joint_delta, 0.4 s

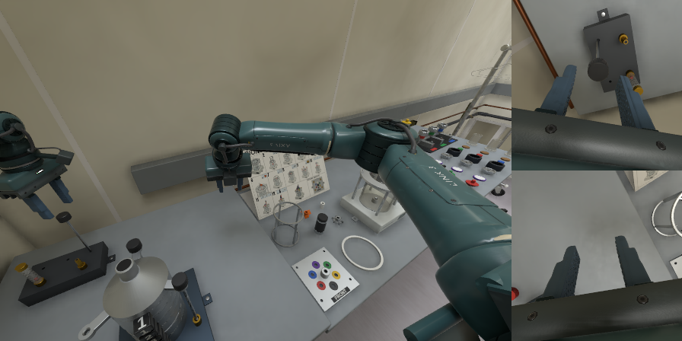R joints 92 29 -90 94 -108 86 75, 546 -106 222, 34 -5 -94, -16 -99 -1, 42. L joints 100 32 -107 46 -75 88 -98, 614 330 225, -2 0 -100, -94 35 1, 46. Torso joints 486. Base. Camera 113 -30 573, 78 -28 -56, -34 -94 0

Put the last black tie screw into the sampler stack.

L486509499514495482504500 B500500500
